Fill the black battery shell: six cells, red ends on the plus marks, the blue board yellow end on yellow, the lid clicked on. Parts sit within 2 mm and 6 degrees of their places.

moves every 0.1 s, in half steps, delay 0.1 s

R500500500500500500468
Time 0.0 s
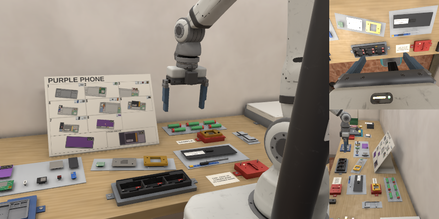C518 R519567454500600500594500535110e565458391

R503500508
R510500522
R521500545
R532502570
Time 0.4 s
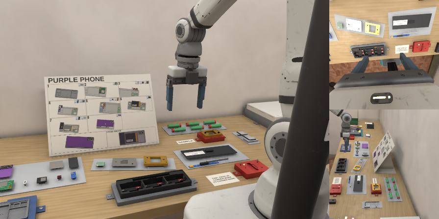C518 R520567456500600500594500535087e564458392

R543506593
R550508611
R556510618
R557514621
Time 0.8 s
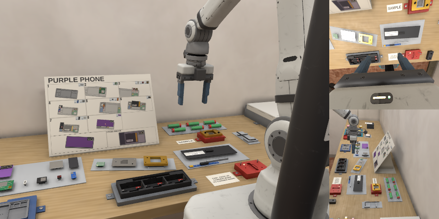C518 R529568476500600499594500535078e562460403

R555518620
R555522620503498499500
R555526620
R555530620
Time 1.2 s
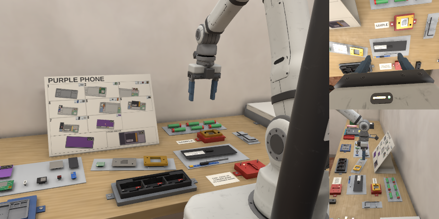C518 R541572503500600500593500536078e562469425

R553534619
R552538617
R553544615
R552552612500498500500
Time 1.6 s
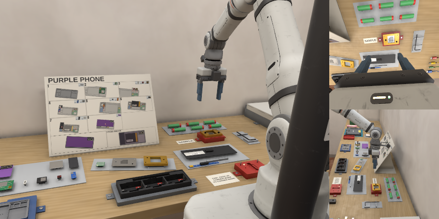C518 R551579524500600500593500536078e563478440

R549560609
R546568605
R543578597
R539588588
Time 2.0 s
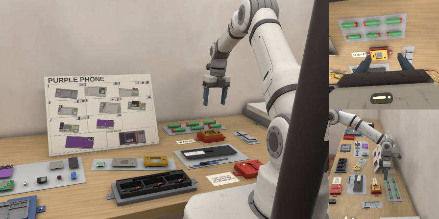C518 R562593548500600499593500537078e568502463

R530590569
R520584547
R510566527
R503548512
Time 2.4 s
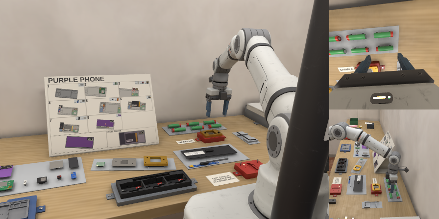C518 R567608559500600499593500537078e570518471

R500530504
R500516500502500501500
R498506499
R498502499
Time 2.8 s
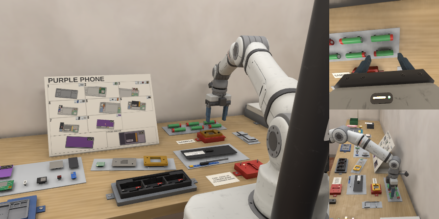C518 R567614560500600500593500537078e571523473

hold
hold
hold
R500510500
R497522501
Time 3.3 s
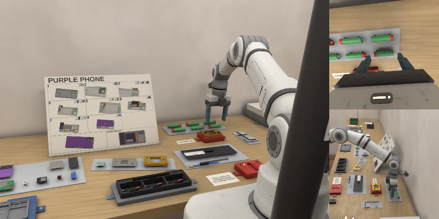C518 R567615560500600500593500537078e571523473

R497526501
R498520499
R500512500
R500506500500500500480
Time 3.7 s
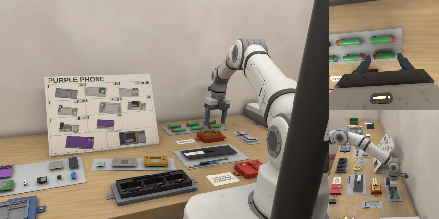C518 R566619560500600500593500537078e570526474

hold
hold
hold
hold
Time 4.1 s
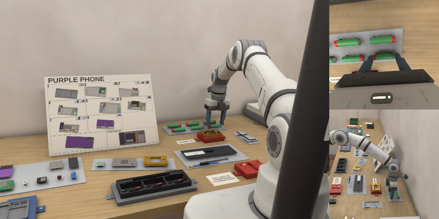C518 R566620560500600500593500537065e570526474

hold
R500496500500500500491
R501484498
R498468495501498498500
R488452474501484498500
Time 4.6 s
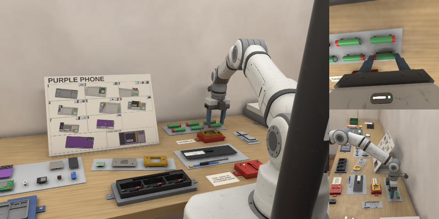C518 R566618560500600500593500537064e570525474

R473444448500464500500
R456454414500442500500
R444476388500424500500
R435492373498414499500
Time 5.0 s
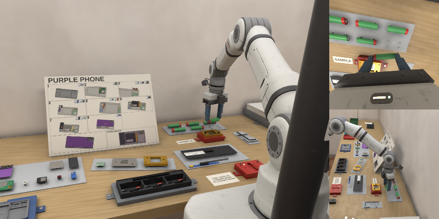C518 R560609547500600501578499563064e568510467

R434498370498412499500
R436498371498412499500
R436500371498412499500
R435498373497412501500
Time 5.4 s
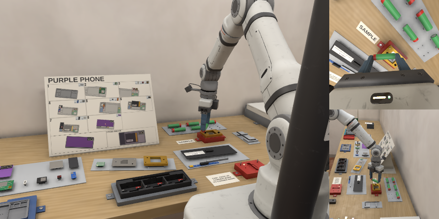C518 R547608521501600501527499596064e561491454

R435500373499412502500
R436498371500414500500
R434498370500414500500
R433498372498412499500
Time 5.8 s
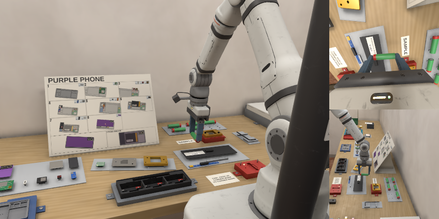C518 R532608492500600501459499591064e552478437

R435500373498412499500
R435500373498412499500
R435498373497412501500
R435498373499412502500
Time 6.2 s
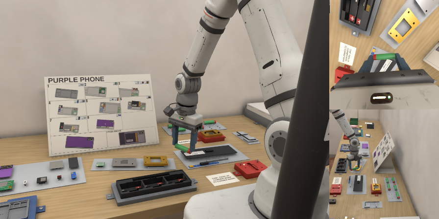C518 R521609469501600501418500557064e547473427

R434500375499414502500
R437500378500416500500
R441500385498420499500
R449500401497432501500
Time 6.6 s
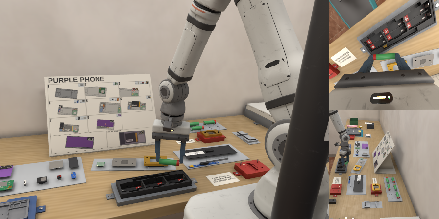C518 R508609444500600501400500499064e541469414

R457502421497446501500
R471508449497462501500
R481514469500478500500
R491516487500490500500
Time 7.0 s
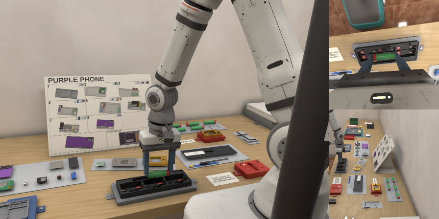C518 R501610429500600500407500464064e535468406

R496512494
R500506500
hold
hold
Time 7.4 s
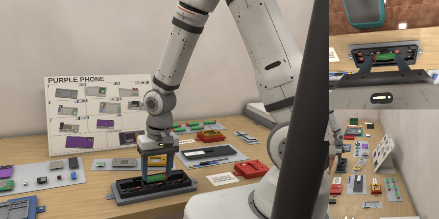C518 R500612428500600500407500462064e533469406

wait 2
R498504499
R497508501500502500500
R497516501
R500520500
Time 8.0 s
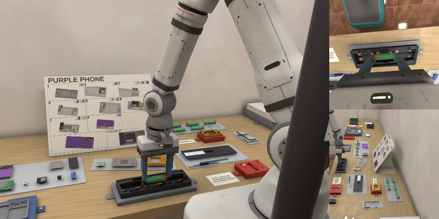C518 R500613428500600500407500463064e532470407

R503524499
R502520501500500500510
R500514500500500500506
hold
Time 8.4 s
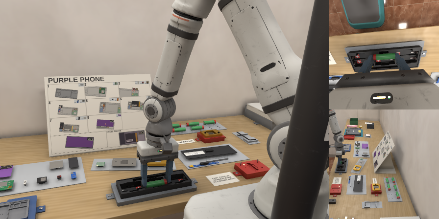C518 R500617428500600500407500463064e529472409

hold
hold
hold
R501484503
R503472508500506500500
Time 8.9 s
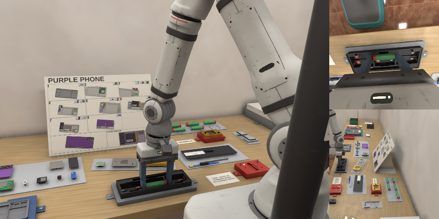C518 R500618428500600500407500463070e529472409

R514468537500526500500
R525476569500550500508
R536486603500574500500
R544494619500588500500
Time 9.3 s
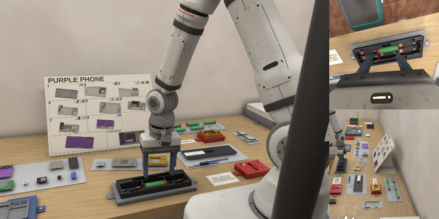C518 R503612435500600500402500480070e534470411

R547500627500594500500
R549500628500594500500
R549500628501594498500
R546500629501596498500
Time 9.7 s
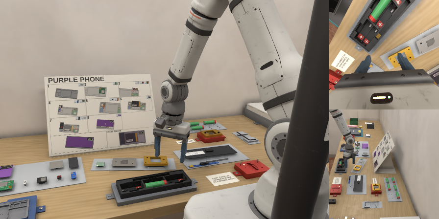C518 R511612460499600499409500542078e540473423

R546502629501596498500
R548502630501594498500
R548500630503594499500
R546500629503594499500
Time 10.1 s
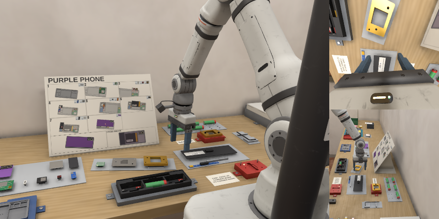C518 R521612486500600499455501589078e546479436

R547502627502594501500
R547502627500594500500
R547500627500596500500
R547500627500596500500
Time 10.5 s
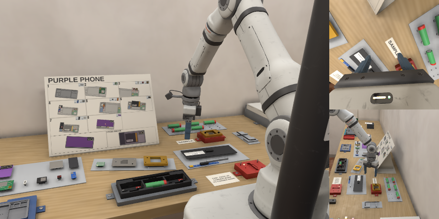C518 R532612516500600499528501596078e553492453

R545500627503592499500
R543502621503588499500
R536502603500576500500
R530506582500562500500
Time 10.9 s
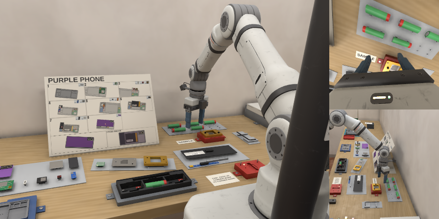C518 R539612538500600500576500565078e556503462

R520512553502542501500
R510520531503524499500
R505518513
R500512504500502500500
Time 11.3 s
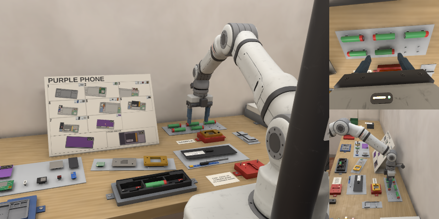C518 R544614551500600500593500537078e559515469

hold
hold
R500500500
hold
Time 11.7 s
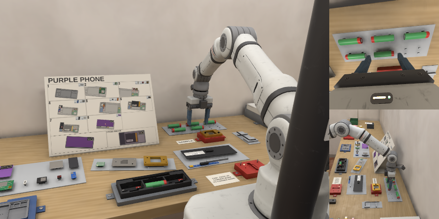C518 R544616551500600500593500536078e559517469

hold
hold
R500508500
R500516500
R500518500
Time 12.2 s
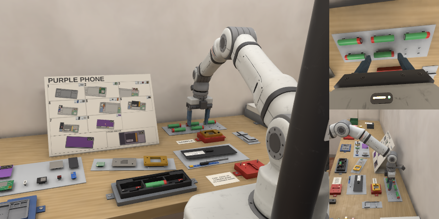C518 R544617551500600500593500536078e559517470

R500514500
R500510500
R500506500502500501480
hold
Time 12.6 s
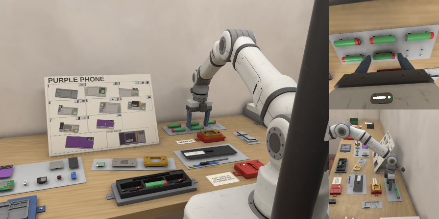C518 R544620552500600500593500536074e559519470

hold
hold
R500498500
R499486497
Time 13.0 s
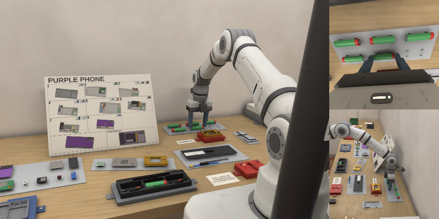C518 R544620552500600501593500536064e559518470

R496468494500500500491
R490450473
R480442449
R465456413
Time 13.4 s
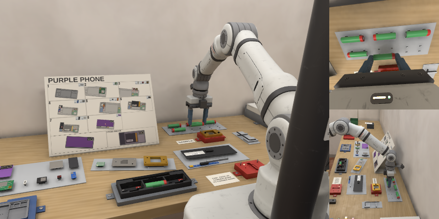C518 R543613548500600501593500536064e558514468

R455476387498500499500
R450492374
R450496374
R450498374
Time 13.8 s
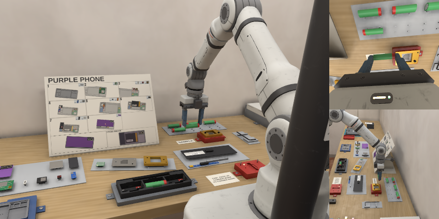C518 R534609526500600501593500536064e554496456

R450500374
R450500374
R450498375
R450498375498498499500
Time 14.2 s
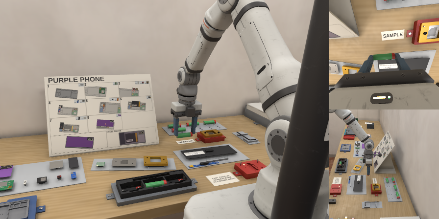C518 R523609497500600501593500536064e548481440

R450498375
R450500374
R450498374
R450498375
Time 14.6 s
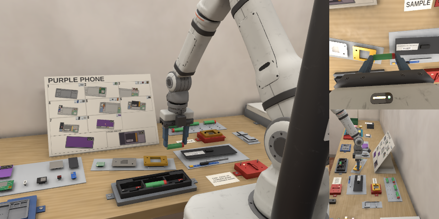C518 R514609474501600500593499537064e543476430

R450498375
R451500378
R453500382
R459502397
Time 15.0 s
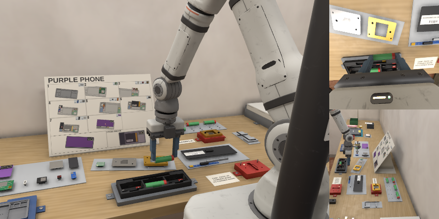C518 R504609449501600501593499537064e538471417

R465504418
R476512447
R486518469
R495518487
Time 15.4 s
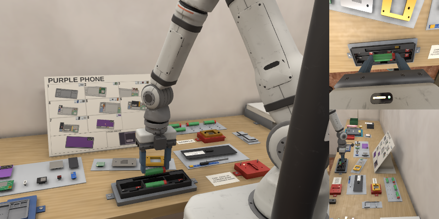C518 R498611434501600500593499537064e533470409

R497512497
hold
hold
R500500500
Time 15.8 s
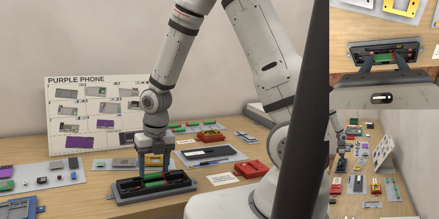C518 R498613433501600500593500537064e531471409

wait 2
R501502503501500503500
R501506503
R501514503
R499518502
R499520502
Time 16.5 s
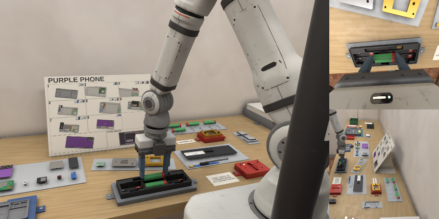C518 R498615433499600500593500537064e530472411

R500518500500500500510
R501512498500500500506
hold
hold
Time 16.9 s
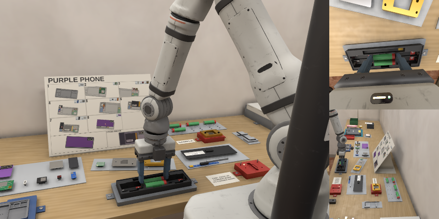C518 R498618433500600500593500537073e528474412

hold
hold
hold
hold
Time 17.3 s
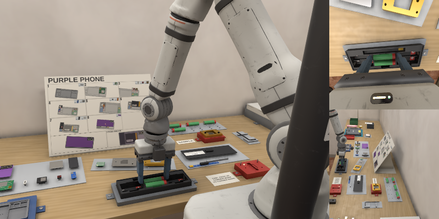C518 R498618433499600500593500537070e528474412

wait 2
R501492498
R502484496
R505486489
R510494483
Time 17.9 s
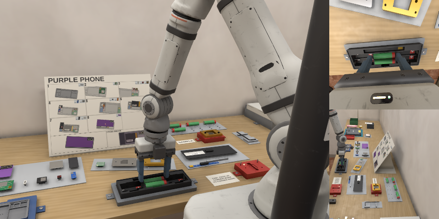C518 R498616433499600500593501537070e529473411

hold
R503500495
hold
R500500500498500499470
hold
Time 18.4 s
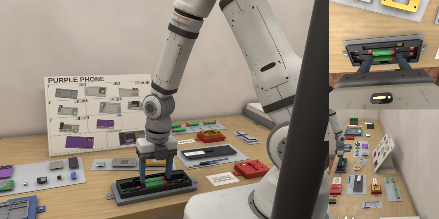C518 R499616431499600500593500537070e530472410

hold
hold
hold
hold
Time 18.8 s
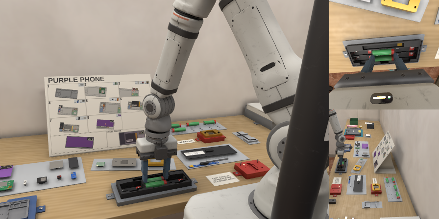C518 R499616431500600500593500537050e530472410

hold
hold
R500502500
R500510500
R500514500
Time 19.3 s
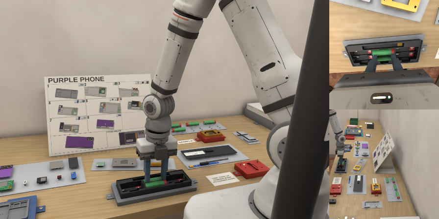C518 R499616431500600500593500537040e529472410

R500514500
R500516500
R498520499
R499522497
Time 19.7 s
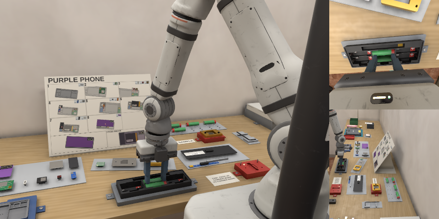C518 R499617431499600500593501537040e529473411

R501522498
R501522498
hold
hold
R501508498
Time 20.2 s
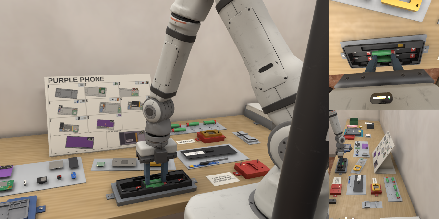C518 R499618431500600500593500537040e528474412

R500494500
R500480500
R506468507
R520468533
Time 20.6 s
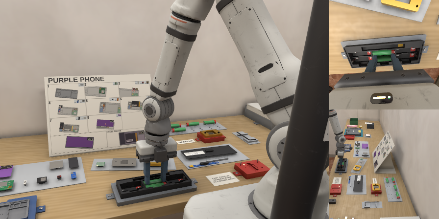C518 R499617431500600500593500537040e529473411

R535476567500500500538
R550488596
R558496613
R558500622
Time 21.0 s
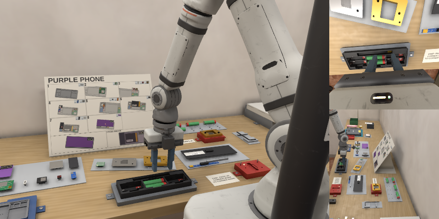C518 R506612443500600499593501537043e536471414

R557500625
R551500627
R545500631503500499500
R537502634
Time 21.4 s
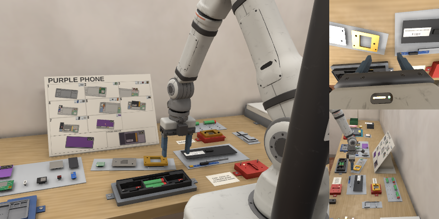C518 R517612468499600499593501537078e543474427

R530502635
R523502636
R516500637
R508500636
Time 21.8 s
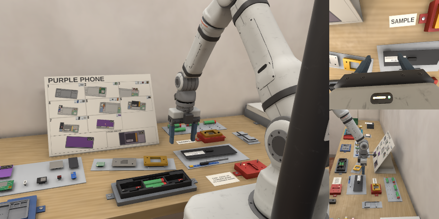C518 R523612495500600499593501537078e547482441

R501500637
R495502634
R493502629
R492504609502502501500
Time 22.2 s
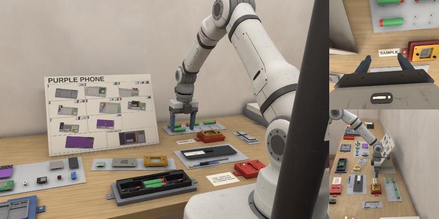C518 R524612523500600499593500537078e548496454

R491506586
R494514557
R496520533
R498518514
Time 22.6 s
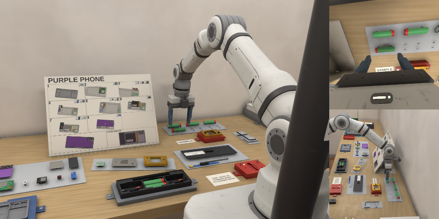C518 R522613541500600500593500536078e547510464

R498512504
hold
hold
R500500500
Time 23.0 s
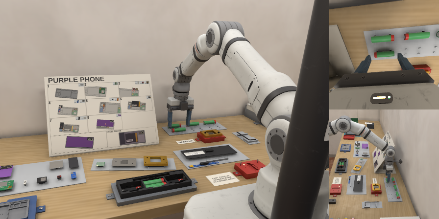C518 R522616543500600500593500536078e547513465

hold
hold
R500506500
R500514500
R500518500
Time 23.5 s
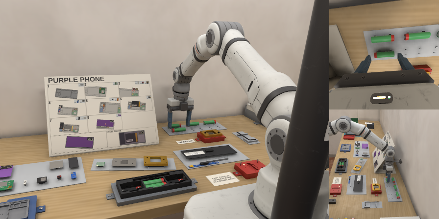C518 R522617543500600500593500536078e547513465

R500514500
hold
R501504498500500500480
hold
